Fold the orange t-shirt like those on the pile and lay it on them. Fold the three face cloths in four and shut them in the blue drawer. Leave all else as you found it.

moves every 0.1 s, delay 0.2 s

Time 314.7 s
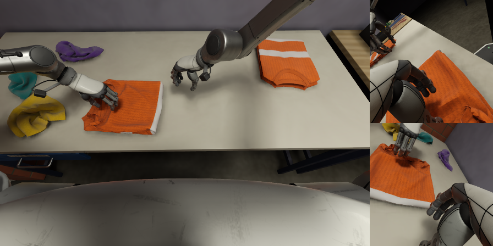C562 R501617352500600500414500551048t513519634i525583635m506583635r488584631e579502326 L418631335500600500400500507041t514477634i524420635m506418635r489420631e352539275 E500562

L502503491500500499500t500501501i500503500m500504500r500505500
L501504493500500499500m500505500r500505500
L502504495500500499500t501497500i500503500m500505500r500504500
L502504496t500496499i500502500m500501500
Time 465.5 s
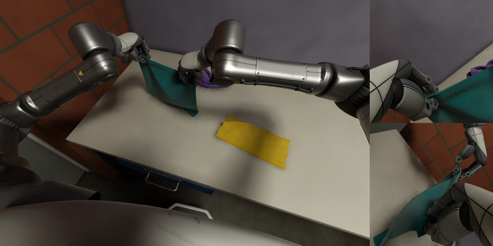C555 R506599361514594531407501537000t518548631i524565636m506562635r488556632e605561307 L459591382514594531462534414000t519450632i529441636m506441635r489447631e373586300 E512555

R493511482497500501500t502523488 L493510483497500501500t503474486
R494512483497500501500t502523488 L493511483497500501500t503474486
R495512484497500501500t502523488 L494512483497500501500t503474486
R495512484497500502500t502523488 L494512483497500502500t503474486
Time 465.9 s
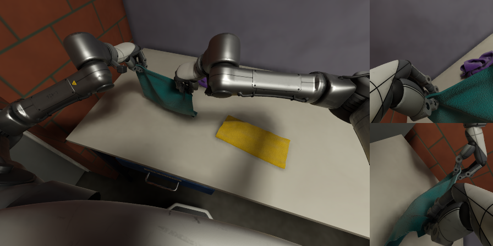C555 R503604355512595528407501537000t518548631i524565636m506562635r488556632e604565307 L456595376513595528462530413000t519450632i529441636m506441635r489447631e369586294 E512555

R495512484497500502500t502523488 L494512483497500502500t503474486
R495513484496500501500t502523488 L494512483497500502500t503474486
R494513484496500501500t502523488 L494512484497500502500t503474486
R494513485497500502500t502523488 L494513484496500501500t503474486
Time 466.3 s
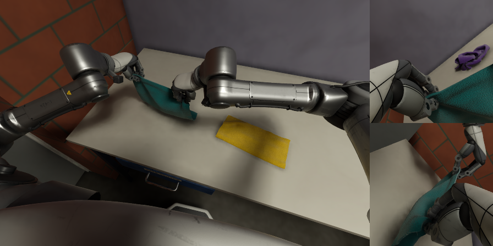C555 R500609348510597523407500537000t518548631i524565636m506562635r488556632e604570306 L453601369511597524461526412000t519450632i529441636m506441635r489447631e366587288 E512555

R495513485497500502500t502523488 L494513484496501501500t503474486
R495513484496500502500t502523488 L494512484496501502500t503474486
R495513484496500502500t502523488 L494512484495500502500t503474486
R494513484495500502500t502523488 L494513484495500502500t503474486
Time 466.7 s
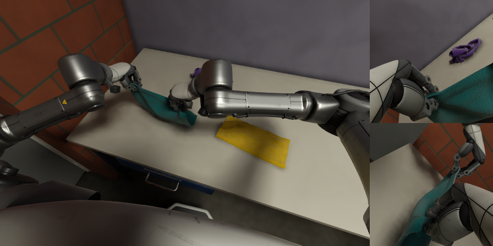C555 R497616341507598518407500537000t518548631i524565636m506562635r488556632e603576305 L449608362508598518460520411000t519450632i529441636m506441635r489447631e363586283 E512555

R494513484495500502500t502523488 L494513484495500503500t503474486
R494513484495500502500t502523488 L494513484495500503500t503474486
R495513485495500502500t502523488 L494512485495500502500t503474486
R496511487496500502500t502523488 L495510487496500502500t503474486
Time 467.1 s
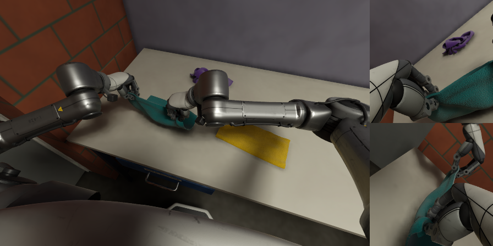C555 R494621335505599512407500537000t518548631i524565636m506562635r488556632e601582303 L447614356505599512459513409000t519450632i529441636m506441635r489447631e361585279 E512555

R497508490t502523488 L497507491t503474486
R499504494499500500500t502523488 L499504495499500501500t503474486
R501500498499500500500t502523488 Lt503474486
Rt502523488 Lt503474486
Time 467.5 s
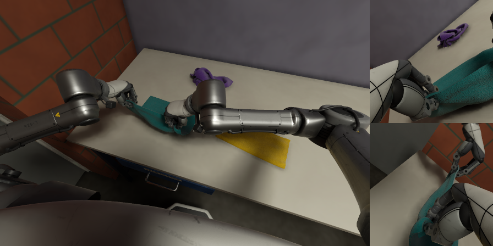C555 R492626331503600507407500537000t518548631i524565636m506562635r488556632e601585302 L445618351503600507459508409000t519450632i529441636m506441635r489447631e360585276 E512555

Rt502523488 Lt503474486
Rt502523488 Lt503474486
R502500502t502523488 L502499502499500500500t503474486
R503501506t502523488 L503500507t503474486
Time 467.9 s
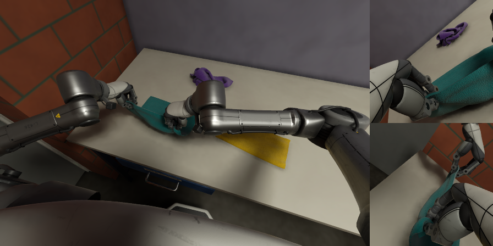C555 R492626331503600506407500537000t518548631i524565636m506562635r488556632e601585302 L445618351503600507459507409000t519450632i529441636m506441635r489447631e360585276 E512555

R504501511499500501500t502523488 L504502513499500500500t503474486
R504502514498500501500t502523488 L505503517499500501500t503474486
R505504515498501501500t502523488 L505505518499500501500t503474486
R505504515t502523488 L506506517498500501500t503474486
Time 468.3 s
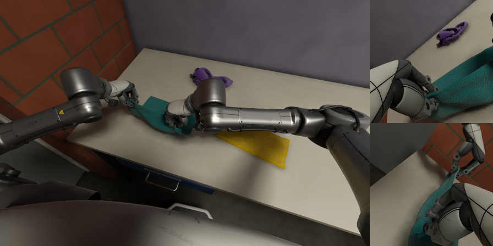C555 R493627335502600505407500537000t518548631i524565636m506562635r488556632e601584302 L446619356503600505459506409000t519450632i529441636m506441635r489447631e362586282 E512555

R505505514499500501500t502523488 L506506516t503474486
R504505513t502523488 L505507516t503474486
R504506512499500500500t502523488 L505509515499500500500t503474486
R504507512499500501500t502523488 L505510514t503474486
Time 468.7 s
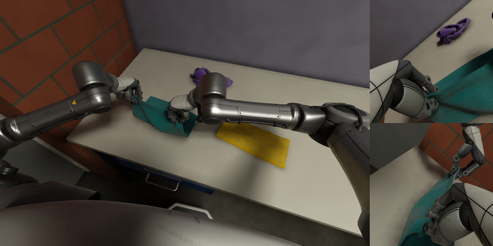C555 R495629342501600503407500537000t518548631i524565636m506562635r488556632e601583302 L448623364501600502459503409000t519450632i529441636m506441635r489447631e367589288 E512555

R504509512499500501500t502523488 L505511515500500501500t503474486
R505509512t502523488 L506512514500500501500t503474486
R504509511499500500500t502523488 L506512514t503474486
R504508511499500501500t502523488 L505512514499500500500t503474486
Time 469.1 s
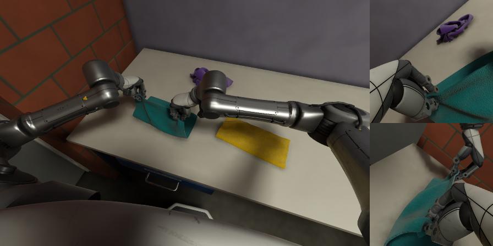C555 R496633347500600501407500537000t518548631i524565636m506562635r488556632e601583303 L450628370500600501459501409000t519450632i529441636m506441635r489447631e371592292 E512555

R505508511499500501500t502523488 L505512514t503474486
R505508511t502523488 L505512513499500501500t503474486
R505508511499500501500t502523488 L505512513t503474486
R505508511t502523488 L506512514499499501500t503474486
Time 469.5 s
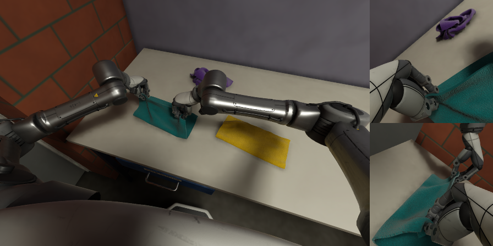C555 R498637352500600499407500537000t518548631i524565636m506562635r488556632e600583303 L452633376500600499459499409000t519450632i529441636m506441635r489447631e376595296 E512555

R505508511499500500500t502523488 L506512513t503474486
R505509511499500500500t502523488e495497504 L505512512t503474486
R504509510t502523488 L504513512500500500500t503474486
R504509508t502523488 L505513512t503474486
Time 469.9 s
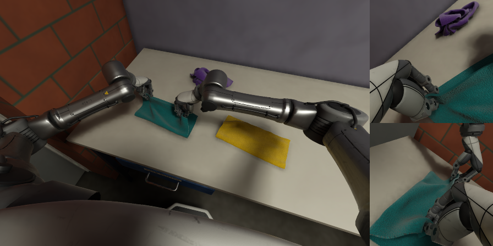C555 R500641357499600497407500537000t518548631i524565636m506562635r488556632e598583304 L454639383499600497459497409000t519450632i529441636m506441635r489447631e381598300 E512555

R503507506500501501500t502523488 L505511509t503474486
R503505504t502523488 L503508505t503474486
R502502502500500500500t502523488 L502504502t503474486
Rt502523488 Lt503474486
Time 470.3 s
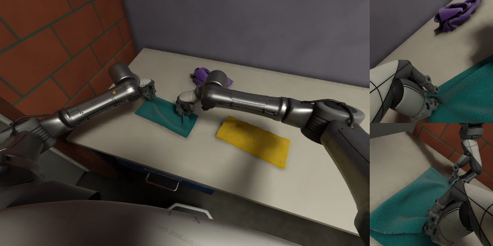C555 R501645361498600497407499538000t518548631i524565636m506562635r488556632e597584304 L456645387499600497459496409000t519450632i529441636m506441635r489447631e385600302 E512555

Rt502523488 Lt503474486
Rt502523488 L500499499t503474486
Rt502523488 Lt503474486
Rt502523488 Lt503474486
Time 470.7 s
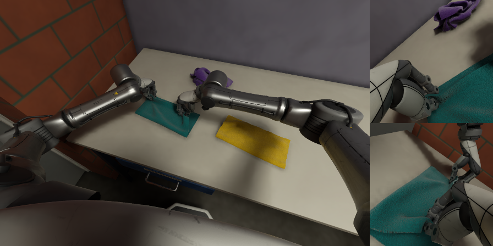C555 R501645362498600497407500538000t518548631i524565636m506562635r488556632e596583304 L456646388499600497460497409000t519450632i529441636m506441635r489447631e385600302 E512555

Rt502523488 L500499499t503474486
Rt502523488 Lt503474486
Rt502523488 L500499499t503474486
Rt502523488 Lt503474486
Rt502523488 Lt503474486
Rt502523488 Lt503474486
R501499498500499500500t502523488 Lt503474486
R501499499500497500500t502523488 Lt503474486
R501499499501494500500t502523488 L501499499t503474486
R501498499501491500500t502523488 Lt503474486
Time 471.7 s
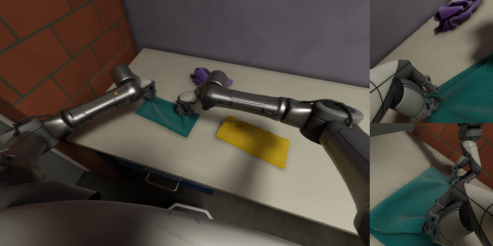C555 R501645362499600497407500536000t518548631i524565636m506562635r488556632e596583305 L456646388499600497460497409000t519450632i529441636m506441635r489447631e385600302 E512555

R502498500501489500500t502523488 L502499500t503474486
R503498500501488500500t502523488 Lt503474486
R503497500500488500500t502523488 L502499499t503474486
R502497500500488500500t502523488 L502499499t503474486
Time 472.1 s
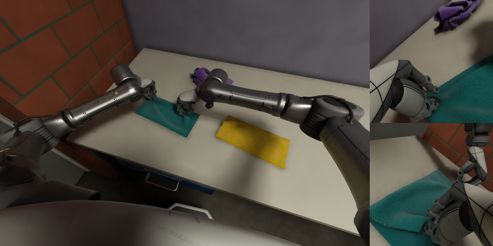C555 R502645362499600498402499521000t518548631i524565636m506561635r488556632e595580306 L456646388499600497460497409000t519450632i529441636m506441635r489447631e385600302 E512555

R501498499501488500500t502523488 L502499499t503474486
R502498499501489500500t502523488 L502499499t503474486
R502497499501489500500t502523488 L502499499t503474486
R503497500500488500500t502523488 L502499500t503474486
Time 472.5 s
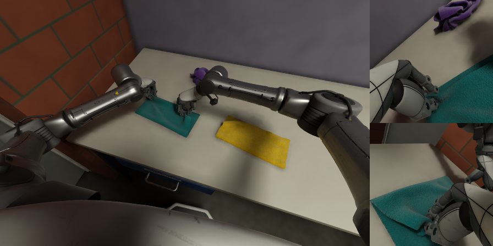C555 R502644362499600499400499503000t518549631i523565636m506561635r488556632e593579308 L457646388499600497460497409000t519450632i529441636m506441635r489447631e386600302 E512555

R503498500500489500500t502523488 L502499500t503474486
R502499499500492500500t502523488 L502499499t503474486
R501499499500495499500t502523488 Lt503474486
Rt502523488 Lt503474486
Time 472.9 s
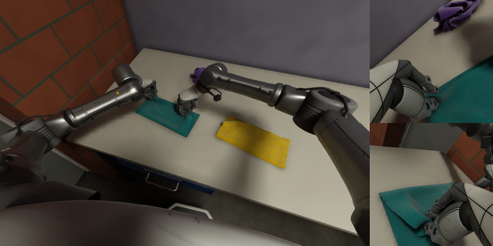C555 R503644363499600499401499488000t519549631i523565636m506561635r488556632e590578309 L457646389499600497460497409000t519450632i529441636m506441635r489447631e386601302 E512555

Rt502523488 Lt503474486
Rt502523488 Lt503474486
Rt502523488 Lt503474486
Rt502521490i499479492m500492497 Lt502477488i492518492m500509496
R502500499t500510496i500486495m500496498r500503500 L501498500t500489495i494511495m500504498r500496500
R504501499t498494502i500496499m501502500r500508500 L502498501t499504501i496502499m501500500r500493500
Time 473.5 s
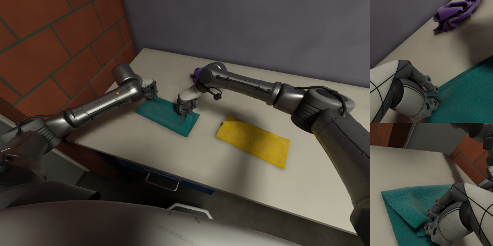C555 R503644363500600499401500486000t519549631i524565636m506561635r488556632e589578310 L457646389499600497460497409000t519450632i528441636m506441635r489447631e386601303 E512555

R504502499t498488503i499501499m501504500r500508499 L502499502t498513502i498495499m501494500r500489500
R504502499t498488503i499500499 L502499502t498511502i498500499m501497500r500494500
R503502499t498487502i499504500m500505501r500505500 L502499501t498513502i499497499m500494500r500494500
R503501499t499495500i500502500m500502500r500503500 L501499501t499505501i500498500m500498500r500498500
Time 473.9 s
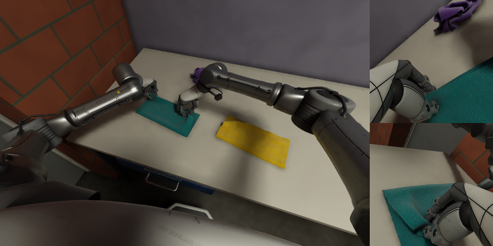C555 R505645363500600499401500486011t516537634i525565635m507565635r488565631e590578309 L458646390499600497460497409007t517461634i525438635m507437635r489437631e387601303 E512555

R503500499t499496500i500505500m500504500r500505500 L501499501t499505500i500495500m500495500r500495500
R504499499t500500499i500502500m500501500r500502500 L502499501t500501499i500497500m500498500r500497500
R504499499t500497500i500505500m500505500r500505500 L502499501t499504499i500495500m500495500r500495500
R503499499t500498500i500502500m500503500r500502500 L502498501t500502500i500498500m500498500r500498500
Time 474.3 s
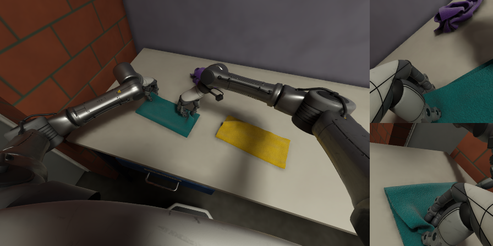C555 R506646363500600499401500486020t516532634i525569635m507568635r488569631e590578309 L458646391499600497459497409017t516466634i525433635m507433635r489432631e388601304 E512555

R503499499t499495500i500505500m500505500r500505500 L502498501t499505500i500495500m500495500r500495500
R503499499t500498500i500502500m500502500r500502500 L501498502t499503500r500497500
R503499498t499495500i500505500m500505500r500505500 L501499502t499505500i500494500m500494500r500494500
R503499499t500498500i500502500m500502500r500502500 L502499501t500502500i500498500m500498500r500498500
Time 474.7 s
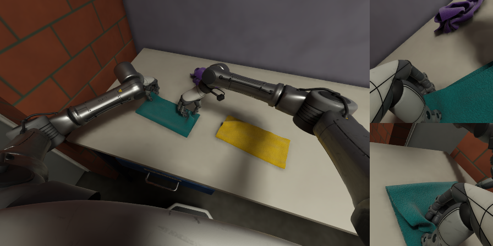C555 R507646363500600499401500486028t515528634i525573635m507573635r488574631e591578309 L458646392499600497460497409026t515470634i525429635m507428635r489428631e388601305 E512555

R503499499t499495500i500504500m500505500r500505500 L502499501t499505500i500495500m500495500r500495500
R503499499t500498500i500501500m500502500r500502500 L502498501t500503500i500497500m500497500r500497500
R503499499t499495500i500504500m500505500r500505500 L502498501t499506500i500494500m500494500r500494500
R503499499i500504500m500504500 L501499501t499505500
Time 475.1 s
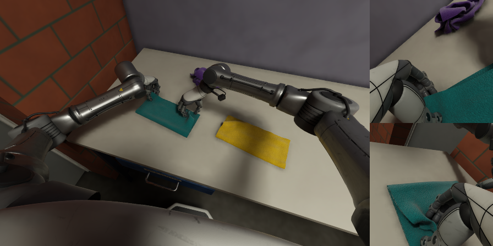C555 R508646363500600499401500486036t514524634i525577635m507577635r488578631e592578308 L459646393499600497459497409035t514475634i525423635m507423635r489423631e389601306 E512555

hold
Rt500498500
Li500499500
hold
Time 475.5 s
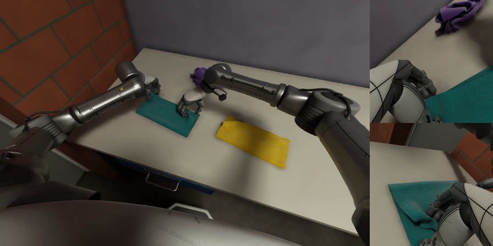C555 R508646363500600499401500486044t514520634i525581635m507581635r488581631e592578308 L459646393499600497460497409045t514480634i525419635m507419635r489419631e389600306 E512555

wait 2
R501494499e500496501 L501494499
R501488499e502491502 L501488499
R501482498 L501481499
R501478498501501500500 L501477498
R500477499501506501500 L500476498e497486508
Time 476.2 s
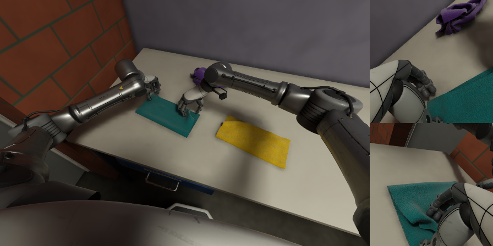C555 R508643363500600499401500486044t514520634i525581635m507581635r488581631e593575309 L459643393499600497460497409045t514480634i525419635m507419635r489419631e389599307 E512555

R501478499500511501500 L500478499
R501479499499513500500 L501479499
R501480499500514500500 L501479499
R501481499500514500500 L501480499
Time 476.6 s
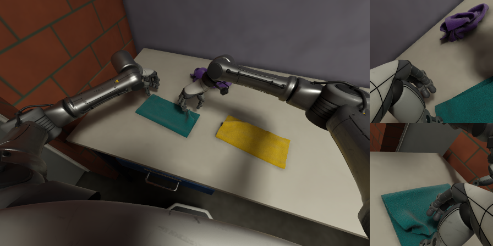C555 R508633363500600500400500497044t514520634i525581635m507581635r488581631e598571308 L459634393499600497460497409045t514480634i525419635m507419635r489419631e387594309 E512555

R501481498500514500500 L501481499
R500482498500514500500 L500482499
R501484499500513501500 L500483499
R501487499500511501500 L501487499
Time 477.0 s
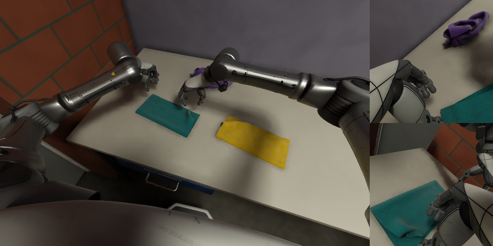C555 R508625363500600500402500518044t514520634i525581635m507581635r488581631e603567307 L459626393499600497460497409045t514480634i525419635m507419635r489419631e386590311 E512555

R501491498500508500500e503495500 L501490499
hold
R500498499
hold
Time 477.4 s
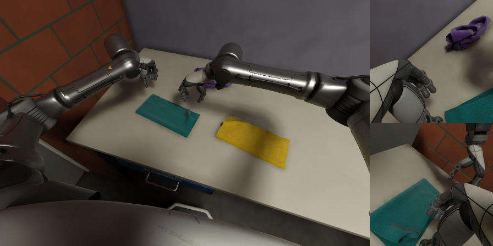C555 R508621363500600499405500533044t514520634i525581635m507581635r488581631e605565307 L459621393499600497460497409045t514480634i525419635m507419635r489419631e386588312 E512555

hold
B500500501
B500498511
B500495529
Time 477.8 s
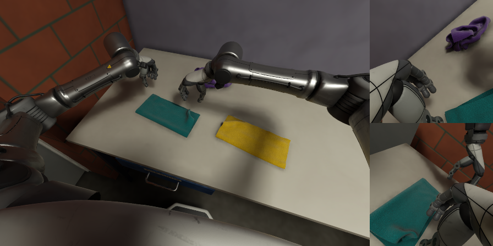C555 R508620363500600499405500532044t514520634i525581635m507581635r488581631e605565306 L459621393499600497460497409045t514480634i525419635m507419635r489419631e386588312 E512555

B501493544
B501492548
B501493541
B500496526
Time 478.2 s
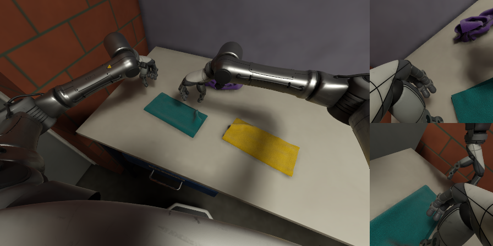C555 R508620363500600499405500532044t514520634i525581635m507581635r488581631e606565305 L459621393499600497460497409045t514480634i525419635m507419635r489419631e387588314 E512555

hold
hold
hold
hold
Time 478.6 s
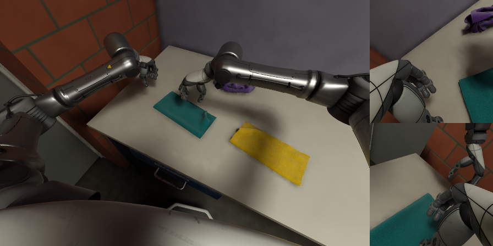C555 R508620363500600499405500532044t514520634i525581635m507581635r488581631e605565307 L459621393499600497459497409045t514480634i525419635m507419635r489419631e386588312 E512555

R508498502500504500500
R516496506501508501500
R526495510501513501500
R534495514501516501500
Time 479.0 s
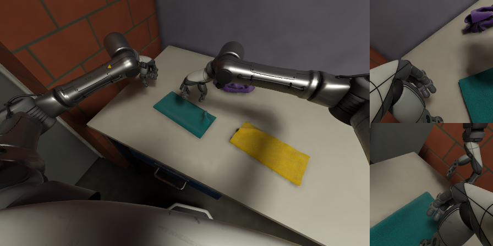C555 R512620365499600500407499538044t514520634i525581635m507581635r488581631e607565305 L459621393499600497460497409045t514480634i525419635m507419635r489419631e386588312 E512555

R536496516501517501500
R536496517502518501500
R537497517502518501500
R537498517502518501500
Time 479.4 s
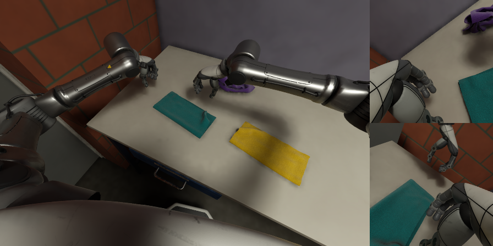C555 R528618373498600502422497562044t514520634i525581635m507581635r488581631e615566300 L459621393499600497460497409045t514480634i525419635m507419635r489419631e386588312 E512555

R538498518502518501500
R538499519501518501500
R538499520501518501500
R538500520502518501500
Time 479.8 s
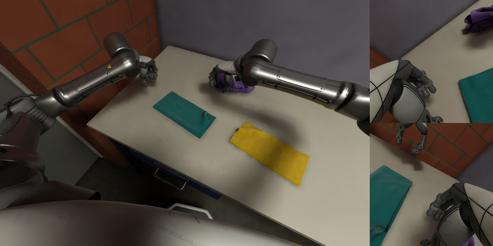C555 R542618381497600504439495579044t514520634i525581635m507581635r488581631e621568295 L459621393499600497460497409045t514480634i525419635m507419635r489419631e385588312 E512555

R538501520501518500500
R538502520500518499500e500502499
R538504522500518499500e498501501
R538508523500518499500
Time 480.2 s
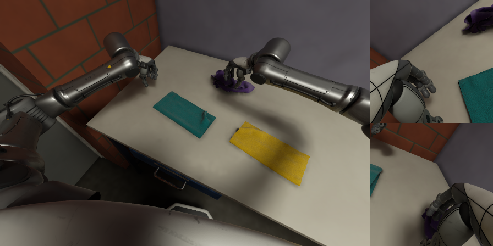C555 R558618390497600505462494592044t514520634i525581635m507581635r488581631e623569292 L459621393499600497460497409045t514480634i525419635m507419635r489419631e385588312 E512555

R538512523500518499500
R539514524500518499500
R540516525499518499500
R538517524499517499500
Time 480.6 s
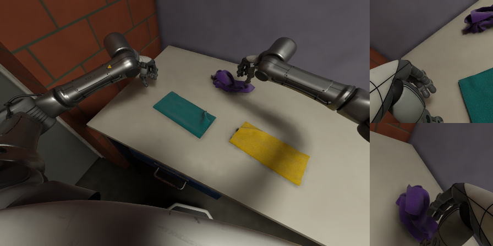C555 R578624402499600504492496600044t514520634i525581635m507581635r488581631e620572293 L459621393499600497460497409045t514480634i525419635m507419635r489419631e385588312 E512555

R531514520500514499500
R522510514501510499500
R511504507501505499500
hold
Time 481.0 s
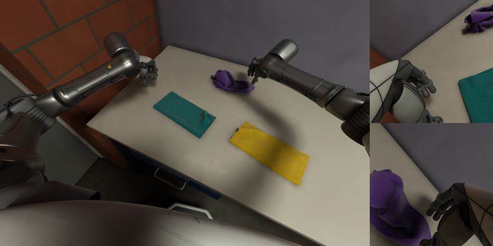C555 R590630410500600503510497599044t514520634i525581635m507581635r488581631e615574297 L459621393499600497460497409045t514480634i525419635m507419635r489419631e385588312 E512555

R500499499
hold
hold
hold
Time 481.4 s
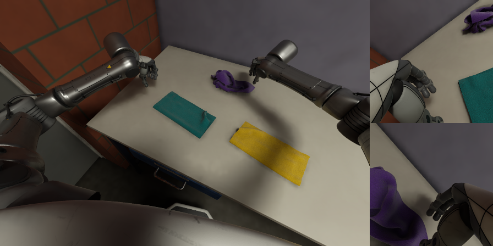C555 R590630410501600503510497599044t514520634i525581635m507581635r488581631e614574297 L459621393499600497460497409045t514480634i525419635m507419635r489419631e385588312 E512555

hold
R499499499
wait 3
R500504501
R501510503500499500500t500501500r500499500
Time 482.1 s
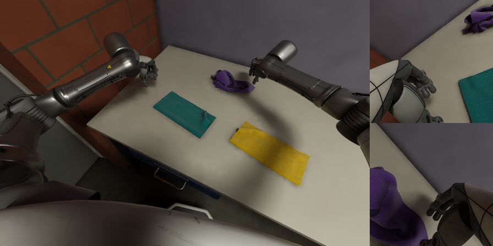C555 R590630410501600503510497599044t514520634i525581635m507581635r488581631e614575298 L459621393499600497460497409045t514480634i525419635m507419635r489419631e385588312 E512555

R502517504499497500500i500499500m500499500
R503520505499497500500m500498500
R502520504500497501500t500504500i500498500m500499500
R502518503500497500500t500501500i500499500m500499500
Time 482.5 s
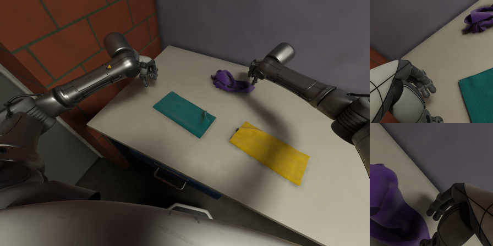C555 R590636412500600502507498600043t514521634i525581635m507581635r488581631e610577300 L459621393499600497460497409045t514480634i525419635m507419635r489419631e385588312 E512555

R502515501500498500500e488503506
R501512500
R501511499
R500510499
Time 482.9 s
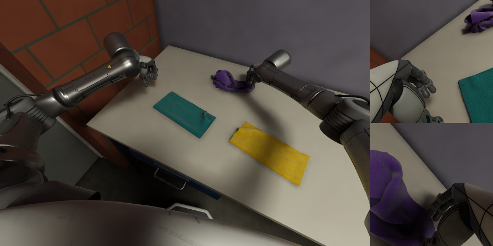C555 R591644414500600502504498600041t514522634i525579635m507580635r488581631e606579301 L459621393499600497460497409045t514480634i525419635m507419635r489419631e385588312 E512555

R500507499
R500504498
hold
hold
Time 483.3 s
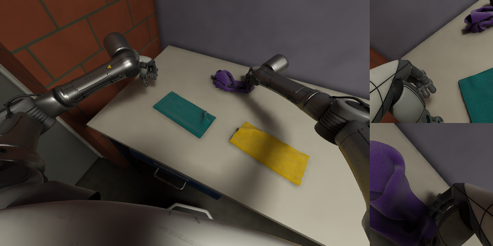C555 R591648414500600502504498600041t514522634i525579635m507579635r488581631e604580301 L459621393499600497460497409045t514480634i525419635m507419635r489419631e385588312 E512555

hold
Rt500501500r500497500
Rt501508499i500496500m500498500r500494500
Rt501515497i499492499m500496499
Rt501519496i499490498m500494499r500496500
